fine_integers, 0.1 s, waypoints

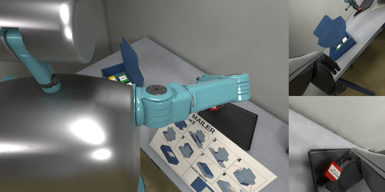R 359 -633 802, -10 0 -99, -1 -100 0, 48, tips 15 14 124, 21 77 125, 4 79 125. L 364 221 923, 19 -1 -98, -64 76 -13, 36, tips 15 -21 124, 21 -73 126, 4 -72 125. Base. Camera -206 -197 1622, 62 -3 -79, -3 -100 1
35893,-63317,80217,-31354,139,1637,4831,1532,1448,12442,2085,7695,12525,419,7864,12535,36404,22127,92273,-10249,27806,-1183,3597,1513,-2135,12408,2148,-7250,12569,382,-7214,12473,0,0,0

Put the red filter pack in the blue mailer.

35888,-63320,80223,-31332,335,1623,3330,1538,1332,12438,2083,7836,12519,419,7369,12535,36390,22091,92274,-10028,27825,-1215,3616,1558,-2080,12402,2145,-7244,12571,384,-7220,12470,17,51,-4
